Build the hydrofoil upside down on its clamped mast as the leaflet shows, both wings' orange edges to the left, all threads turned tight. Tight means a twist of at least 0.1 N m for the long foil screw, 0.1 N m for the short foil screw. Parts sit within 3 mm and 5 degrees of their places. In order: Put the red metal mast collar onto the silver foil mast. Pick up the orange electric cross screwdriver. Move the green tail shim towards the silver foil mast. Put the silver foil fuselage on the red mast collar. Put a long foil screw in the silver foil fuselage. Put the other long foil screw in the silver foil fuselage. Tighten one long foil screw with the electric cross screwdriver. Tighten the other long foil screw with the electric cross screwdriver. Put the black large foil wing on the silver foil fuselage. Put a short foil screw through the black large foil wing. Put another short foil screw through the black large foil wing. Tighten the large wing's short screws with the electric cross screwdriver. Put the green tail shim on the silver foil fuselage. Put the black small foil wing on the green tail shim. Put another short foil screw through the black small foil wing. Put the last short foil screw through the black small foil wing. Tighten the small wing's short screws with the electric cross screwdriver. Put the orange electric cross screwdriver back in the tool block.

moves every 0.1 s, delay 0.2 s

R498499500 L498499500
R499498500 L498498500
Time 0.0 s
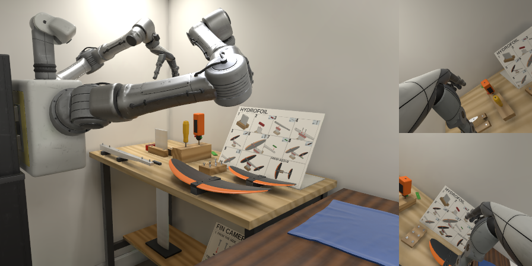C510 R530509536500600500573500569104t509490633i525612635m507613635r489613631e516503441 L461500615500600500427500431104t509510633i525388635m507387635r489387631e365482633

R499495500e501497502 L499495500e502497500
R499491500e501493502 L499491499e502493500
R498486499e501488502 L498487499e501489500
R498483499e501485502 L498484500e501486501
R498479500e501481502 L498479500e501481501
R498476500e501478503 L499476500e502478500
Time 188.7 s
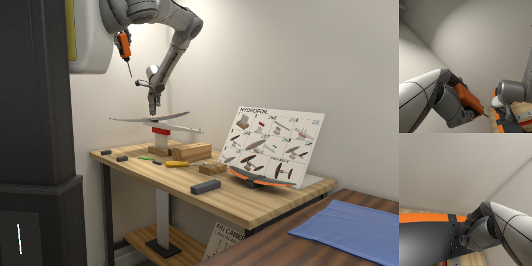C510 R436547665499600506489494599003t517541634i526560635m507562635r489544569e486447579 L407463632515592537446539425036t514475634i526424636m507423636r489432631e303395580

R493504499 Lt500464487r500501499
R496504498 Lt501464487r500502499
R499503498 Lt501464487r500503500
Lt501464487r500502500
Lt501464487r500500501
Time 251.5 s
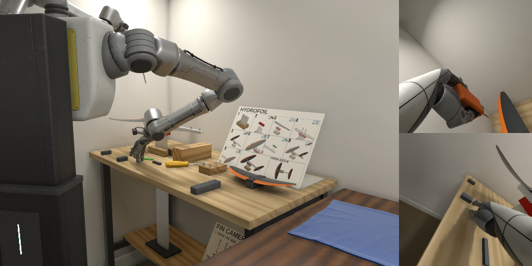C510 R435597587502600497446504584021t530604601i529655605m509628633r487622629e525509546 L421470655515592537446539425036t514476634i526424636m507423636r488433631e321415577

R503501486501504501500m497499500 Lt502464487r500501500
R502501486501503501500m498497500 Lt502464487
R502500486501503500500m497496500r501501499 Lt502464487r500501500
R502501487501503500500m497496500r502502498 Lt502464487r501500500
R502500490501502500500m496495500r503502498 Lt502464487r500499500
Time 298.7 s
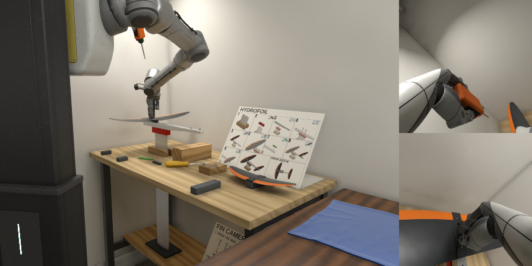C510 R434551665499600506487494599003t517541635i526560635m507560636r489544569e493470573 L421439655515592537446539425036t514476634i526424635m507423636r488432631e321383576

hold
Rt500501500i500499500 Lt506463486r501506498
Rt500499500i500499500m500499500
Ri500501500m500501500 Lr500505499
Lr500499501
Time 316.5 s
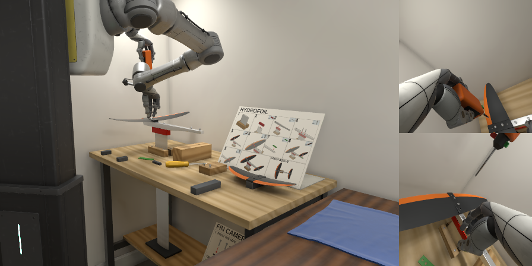C510 R438552627501600504531496595022t515532635i526569636m507570636r489544571e507476563 L431486662503600509440509421036t514476634i526424635m507423635r488429632e346403591

R504553476499506500500e493536488 L508537506494501503500t505463486m500516494r500501500e523537510
R503545479499505500500e493531489 L503522502497501502500t505463486e515526507
R502533483500504500500e494523491 L500508499t505463486
R501519489500503500500 Lt505463486r500499500
R499507495 Lt505463486r500498500
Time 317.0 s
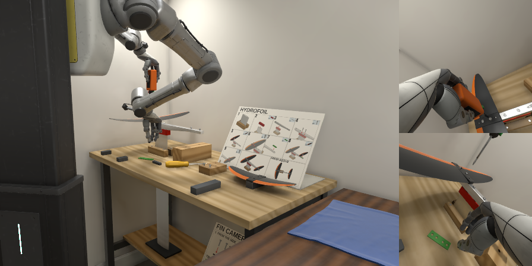C510 R441577617501600502541498591022t515532635i526569636m507570636r489544571e505493557 L435504665499600498438498421036t514476634i526424635m507423635r488430632e356416595

Lt505463486r500499500
R499499500 Lt504463487m499515495r501505498
Lt504463487r501507498
L499498498t505463487r500502500
Lt505463486m499516494r500497501
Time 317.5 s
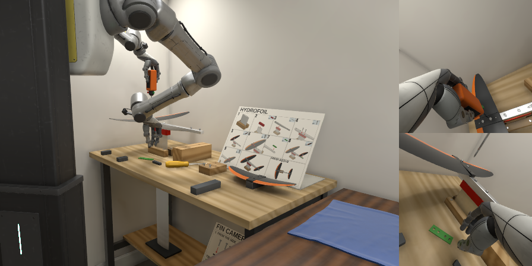C510 R441579615500600502542498591022t515532635i526569636m507570636r489544571e504494556 L435504665499600499438498421036t514476634i526424635m507423636r489432631e356416595

Lt505463486r500494502
Lt505463486r500496501
L497497497t505463486r500499500
R499498500 L496497497t505463486r500503499
Lt505463486r500504499
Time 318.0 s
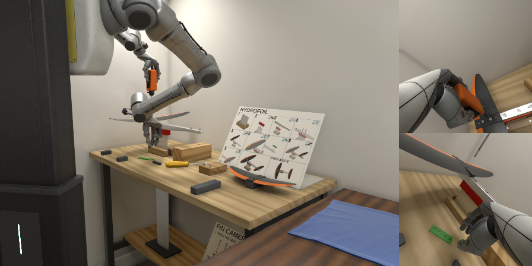C510 R441579615500600502542498591022t515532635i526569636m507570636r489544571e504494556 L435504665499600499438498421036t514476634i526424635m507423636r488428632e356416595

Lt505463486
Lt505463486r500500501
Rt500500499 Lt505463486r500497501
Rt500498500i500504501m500498499 Lt505463486r500496501
Rt498487502i498516503m499487489 Lt505463486
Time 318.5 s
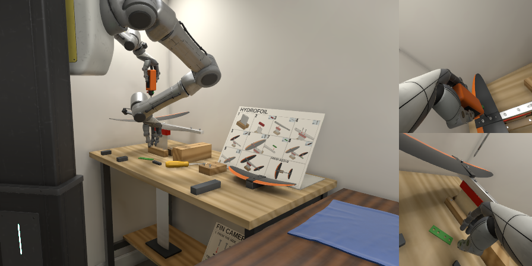C510 R441579616500600502542498591022t515532635i526569636m507570636r489544571e504494556 L435504665499600499438498421036t514476634i526424635m507423636r488430632e355415595

Rt495473502i496530502m499479471 Lt504463487m499515495r500504498
Rt495465499i493534498m500480459 Lt504463487r500506498
Rt496472496i493525495m501494463 Lt504463487r501506498
Ri495512496m501499480 Lt505463486m499516494r500499501
Rm500499492 Lt505463486i497521494r500496501
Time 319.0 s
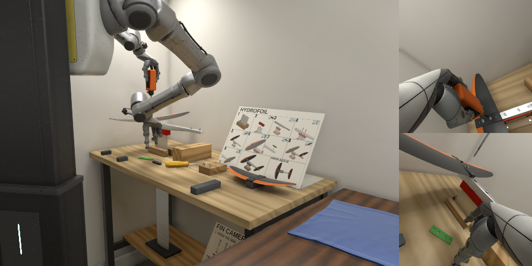C510 R441579616500600502542498591059t510500636i520605637m506546597r489544571e504494556 L435504665499600499438498421036t514476634i526424635m507423636r488432631e355415595

R499499499m500499495 Lt505463486r500496501
Rt500502501i499501500 Lt505463486r500497501
Rt501506501i500498500 L499504498t505463486r500501500
Rt502509501i500494500 L500511499t505463486
Rt502510500i500491500 L500516499t505463486r500501500
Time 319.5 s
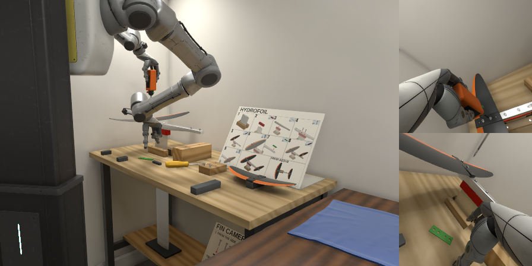C510 R441579616500600502542498591068t509493634i516608635m506547581r489544571e504494556 L435504665499600499438498421036t514475634i525424636m507423636r488429633e355416595

Rt502510500i500491500 L500516498t505463486
Rt502509497i500491497 L499512498500500500500t505463486r500499500
Rt502510494i500490494 L498507498t505463486
Rt503510491i500490491 L498504498t505463486
Rt503509491i500491491 L499503497t505463486r500502500
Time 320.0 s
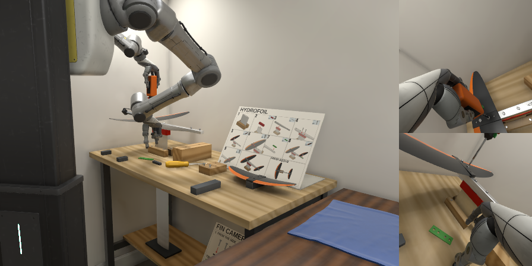C510 R441579616500600502542498591042t512510631i517591632m506547581r489544571e504494557 L435512666499600498438498421036t514475634i525424636m507423636r488429632e357421596

Rt502509494i500491494 L499505497t505463486
Rt502509498i501491498 L498507498t505463486r500501500
Ri500496499 L498508498t505463486r500497500e506507501
R499500500t501504500i501496500 L498509498t505463486
Rt500503499i500497500 L499510498t504463486r500499500
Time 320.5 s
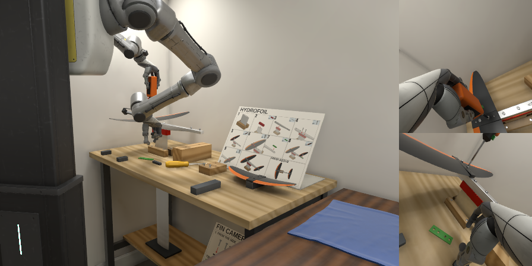C510 R441579615501600502542498591021t515525623i517577624m506547581r489544571e504494557 L435513665499600499438499421035t514475633i525424636m507423635r488429632e357422596

Rt498493502i500498500m500500499r500500499 L498510498t504464487i498520494m499515495r501508497
Rt500498500r500500501 Lt504464487
Rt500502499i500499500r500500501 L497511498t504463487i498521494m499516495r500503500
Rm500500499r500500499 Lt504463487r500498501
Ri500499500m500500498r500500498 L497512497t504464488m499514497r500502499
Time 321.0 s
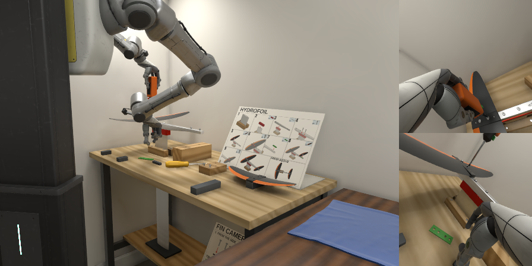C510 R441579615500600502542498591020t515524623i517574623m506547580r489543572e504494557 L436513666500600499438499421035t514476633i526424635m507423635r489432631e358422596

Rt500501500m500500501r500499500 Lt504464488m499514496r500500499
Ri500501500r500500501 L498511498t504464488r500502499
Rt500501500i500500501 Lt504464488r500504499
Ri500499500 Lt504464488
Ri500499500 Lt504464488r500502500
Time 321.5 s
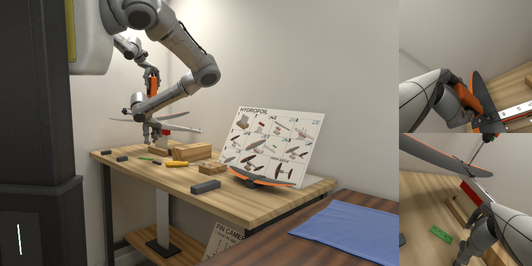C510 R441579615500600502542498591017t516527622i517575624m506547580r489543571e504494557 L436513665500600499438499421036t514476633i526424635m507423635r488433631e358422596

Lt504464488r500499500
Lt504464488r501498501
Lt504464488
Lt504464488r501500500
Lt504464488r500499500
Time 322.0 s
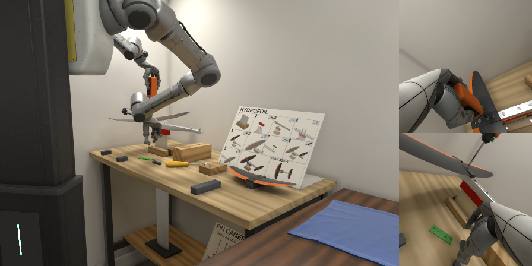C510 R441579615500600502542498591016t516527622i517574624m507547580r489543571e504494557 L436514666500600499438499421036t514476633i526424635m507423635r489433631e358422596

Lt504464488
Lt504464488r500500499
Lt504464488r500501500
Lt504464488r500502499
Lt504464488
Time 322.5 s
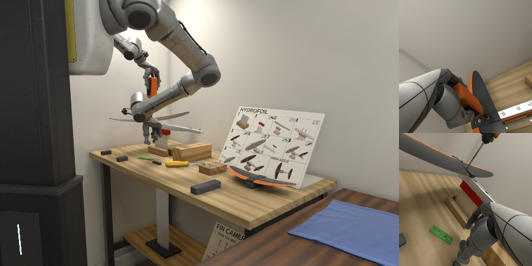C510 R441579615500600502542498591016t516527622i517574624m507547580r489543571e504494557 L436514666499600499438499421036t514476633i526424635m507423635r489433630e358423596

Lt504464488r500499500
Lt504464487r500500501
Lt504464488
Lt504464487r500497501
R499501501 Lt504464487r500495501
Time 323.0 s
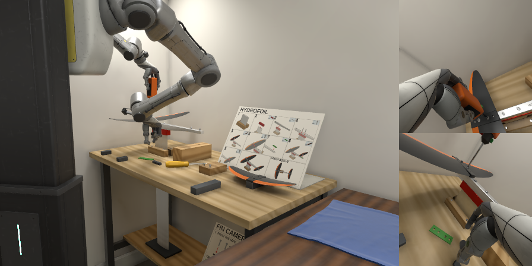C510 R441579615501600502542498591016t516527622i517574624m507547580r489543571e504494557 L436514665500600499440499420036t514476634i525424636m506424635r488435631e358423596

Lt504464488i498522493
Lt504464488r501498500
Lt503464488r501499500
Lt503465488r501500500
Lt503464488
L497506497500501500500t503464488
L497505497500500500500t503464488r500499500
L498504497t503464488
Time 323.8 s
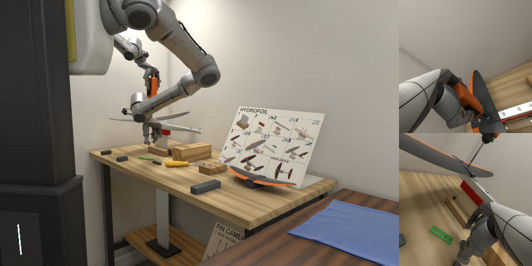C510 R441579616500600502542498591016t516527622i517574624m507547580r489543571e504494557 L436514666499600499440499420036t514475633i525423635m506424635r488434630e358422596

L498503497499500501500t503464488
L498502497t503464488r500501500
L498501496500499500500t503464488
L498500496500499500500t503464488r501500500
L498499497500499500500t503464488r501498500
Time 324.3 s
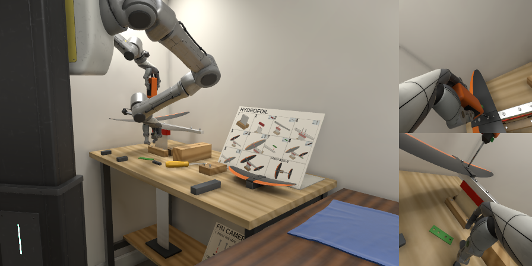C510 R441580616500600502542498591016t516527622i517574624m507547580r489543571e504494557 L435514666499600498442498419036t514476634i525424635m506424635r488434630e359422596

L498499497500499500500t503464488i498521494
L498497497500499500500t503464488r500501500
L498495497500499500500t503464488r500503499
L498493498500499500500t503464488r500502500
L498489498500499500500t503464488r500499500
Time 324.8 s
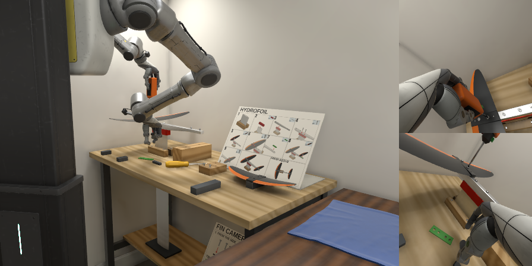C510 R441580616500600502542498591016t516527622i517574624m507547580r489543571e504494557 L435514665499600498444498417036t514475634i525424635m506423636r488433631e359421596

L496487499500500500500t503464488
L491489506500503500500t503464488
L486492513500505500500t503464488r500501500
R499500500 L484499516500506500500t503464488r500502500
L486505512500505500500t503464488r500501500
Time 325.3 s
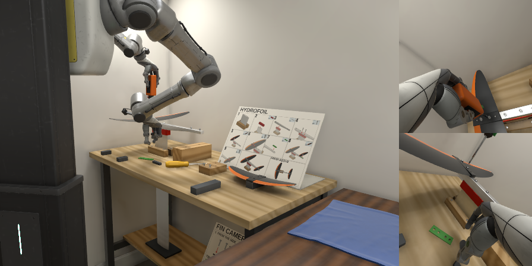C510 R441579616500600502542498591016t516527622i517574624m507547580r489543571e504494557 L434510666499600498444498417036t514475634i525424635m506423636r488433631e357419596

L492506505t503464487r500498500
L497504500t503464487r500497500
L500503497t503464488r500499500
L499504497t502464488r501503499
L499505497t502464487r501504499
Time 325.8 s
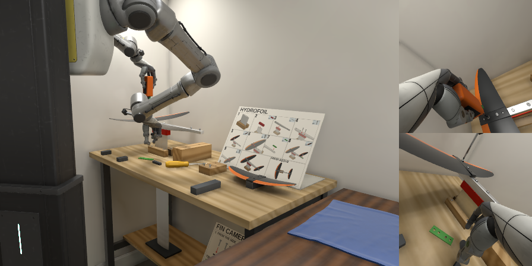C510 R441580616501600502542498591016t516527622i517574624m507547580r489543571e504494557 L429512672499600498438498421036t514475634i525424635m506423636r488432631e354425598

L498506498t502464487r500502500e505508501
L498507498t502464487r500500501
L498508498t502464488r500499500
Lt502464488r500497500
L498509498t502464488r500498500
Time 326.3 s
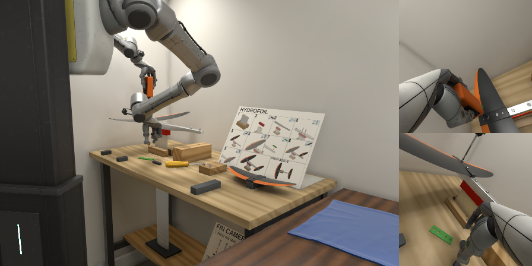C510 R441579616500600502542498591016t516527622i517574624m507547580r489543571e504494557 L430513672499600499439499421036t514475634i525424635m506423636r488433631e354425598

Lt502464488r500502499
L498509497t502464488r500504499
L498510497t502464487
L498510497t502464487r501501500
R500499500 L498510497t502464487r501498501
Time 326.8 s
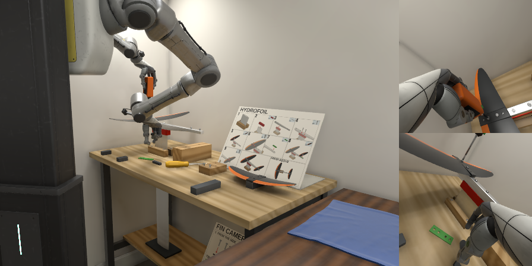C510 R441580616500600502542498591016t516527622i517574624m507547580r489543571e504494557 L430513672499600499439499421036t514475634i525424635m506423636r488434630e355426598

Lt502464488
Lt502464488
Lt502464488
Lt502464488r500499500
Lt502464488
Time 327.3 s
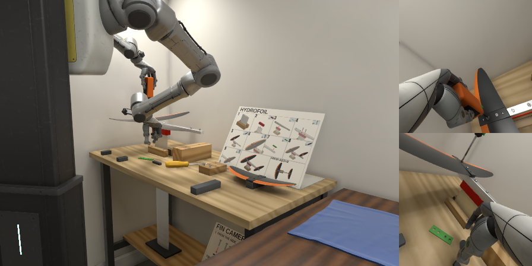C510 R441579616500600502542498591016t516527622i517574624m507547580r489543571e504494557 L430514672499600499439499421036t514475634i525424635m506423635r489433631e355426598

Lt502464488
Lt502464487r500501500
Lt502464487
Lt502464487
Lt502464487r500499501
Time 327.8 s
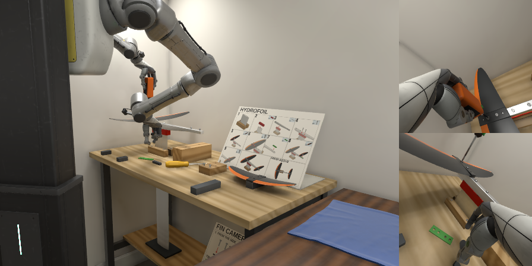C510 R441579616500600502542498591016t516527622i517574624m507547580r489543571e504494557 L430514672499600499439499421036t514475634i525424635m506423635r488434630e355426598

Lt502464487r500498501
Lt502464487i498521494
Lt502465487r500497500
Lt502465487r500498500
Lt502465487r501500500
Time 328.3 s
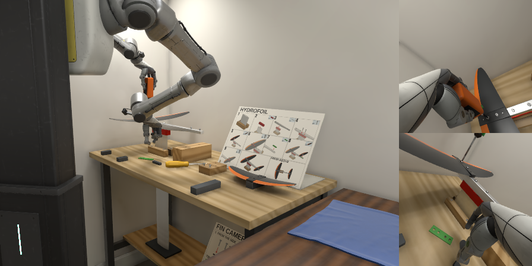C510 R441579616500600502542498591016t516527622i517574624m507547580r489543571e504494557 L430514672499600499439499421036t514475634i525424635m506423636r488433631e355426598

Lt502465488r500503500
Lt502464488r500501500
Lt502464488r500496501
Lt502464488r500495501
Lt502464487r500497501
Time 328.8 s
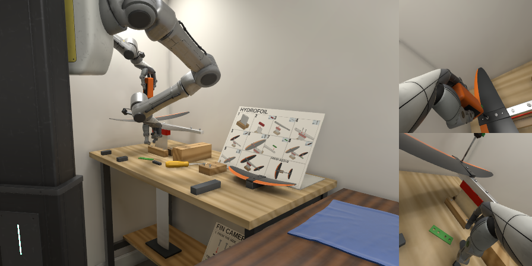C510 R441579616501600502542498591016t516527622i517574624m507547580r489543571e504494557 L430514672499600499440499420036t514476634i525423635m506424635r488435630e355426598

Lt501464488r500499500
Lt501464488
Lt501464488
Lt501464488
Lt501464488r501499501
Lt501464488
L497506497500501500500t501464488
L497505497500500500500t501464488r500497501
L498504497t501464488
L498503497499500500500t501464488
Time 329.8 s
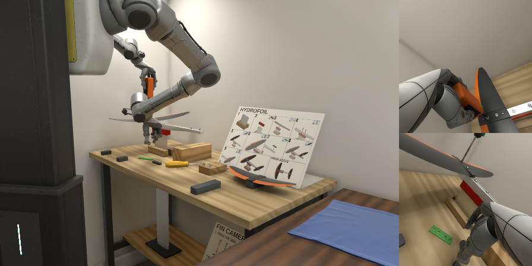C510 R441579616500600502542498591016t516527622i517574624m507547580r489543571e504494557 L430514672499600499441499420036t514475634i525423635m506424635r488434631e355425598

L498502497499500500500t501464488
L498501497500500500500t501464488
L498500497500499500500t501464488r500499500
Lt500464488
L498499497500499500500t500464487
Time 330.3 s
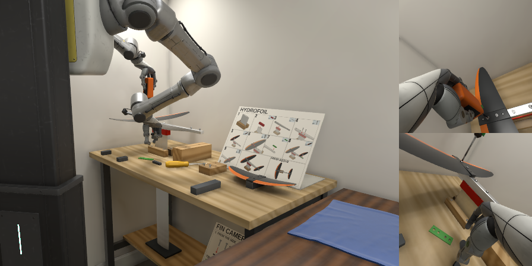C510 R441580616500600502542498591016t516527622i517574624m507547580r489543571e504494557 L430514672499600499442499418036t514475634i525423635m506423636r488433631e355424597

L498498497500499500500t500464487r501500500
L498496497500499500500t500464487
L498494497500499500500t500464487i498520494r500501500
L499491498t500464487
L499487498t500464487r500499500
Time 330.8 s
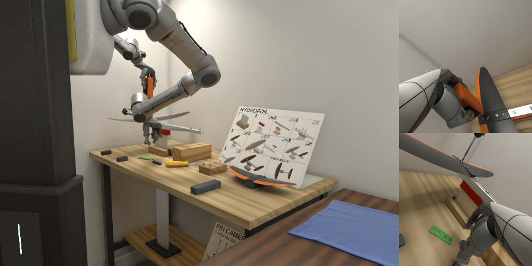C510 R441580616500600502542498591016t516527622i517574624m507547580r489543571e504494556 L429514672499600498445498417036t514475634i525424635m506423636r488433631e356424597

L498483497t500464487
L498482497t500464487
L499480498t500464487r500502499e503494498
L499484498t500464487e503496498
Lt500464487
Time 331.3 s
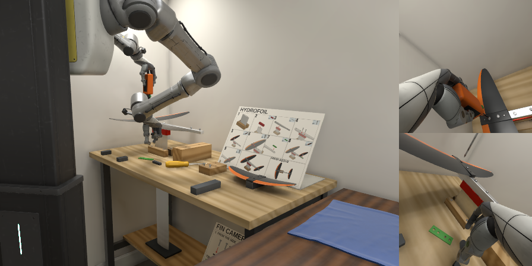C510 R441579616500600502542498591016t516527622i517574624m507547580r489543571e504494556 L429508672499600498445498416036t514475634i526424635m507423636r488432631e355419596

Lt500464487
L498497498t500464487m500515495
Lt500464487
R494505502 Lt500464487
R487514507 Lt500464487
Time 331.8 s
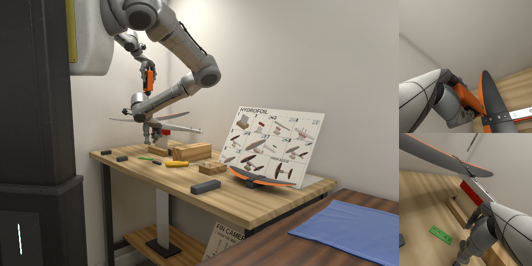C510 R441579616500600502542498591016t516527622i517574624m507547580r489543571e504494557 L430505672499600498445498417036t514475634i526424635m507423636r488433630e355418596

R480524511 Lt500464487
R477533514e465520508 Lt500464487
R481535511e467520505 Lt500464487
R489530505e476517500 Lt500464487
R496519500 Lt500464487
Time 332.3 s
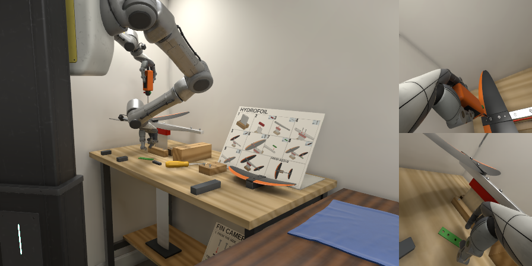C510 R433591621501600501542499591016t516528622i517574624m507547580r489543571e491502559 L429505672499600498445498417036t514475634i526424635m507423636r488433630e355418596

R500507499 Lt500464487
L500498497t500464487
Lt500464487
R499500499 Lt500464487
Lt500464487
